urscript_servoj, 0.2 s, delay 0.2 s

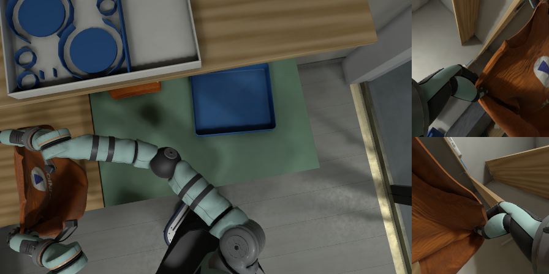R joints 74 25 -25 59 55 -55 16, 736 -96 454, 54 13 -83, 73 42 54, 0, tips 12 38 103, 19 42 105, 7 45 106. L joints 100 43 -81 109 86 -132 155, 542 97 449, 49 20 -85, -76 -37 -53, 0, tips 16 -38 102, 19 -49 106, 7 -43 104. Torso joints 361. Base. Camera 233 -335 1244, 6 -9 -99, -82 -58 0
servoj([1.2861, 0.4430, -0.4411, 1.0282, 0.9583, -0.9568, 0.2799]) # right
rq_move(255) # right
set_thumb([0.012, 0.038, 0.103]) # right
set_index([0.019, 0.042, 0.105]) # right
set_middle([0.007, 0.045, 0.106]) # right
servoj([1.7532, 0.7532, -1.4138, 1.8964, 1.5015, -2.3123, 2.7021]) # left
rq_move(255) # left
set_thumb([0.016, -0.038, 0.102]) # left
set_index([0.019, -0.049, 0.106]) # left
set_middle([0.007, -0.043, 0.104]) # left
set_torso([0.361])
set_base([0.000, 0.000, 0.0000])

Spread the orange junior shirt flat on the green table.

servoj([1.2327, 0.4775, -0.4194, 1.2082, 0.9372, -1.0798, 0.4356]) # right
set_thumb([0.017, 0.067, 0.084]) # right
set_index([0.015, 0.022, 0.092]) # right
set_middle([0.004, 0.033, 0.099]) # right
servoj([1.6699, 0.8065, -1.3428, 1.9770, 1.3927, -2.1537, 2.7272]) # left
set_thumb([0.018, -0.065, 0.085]) # left
set_index([0.016, -0.024, 0.092]) # left
set_middle([0.005, -0.035, 0.099]) # left
set_base([0.000, 0.000, 0.0004])
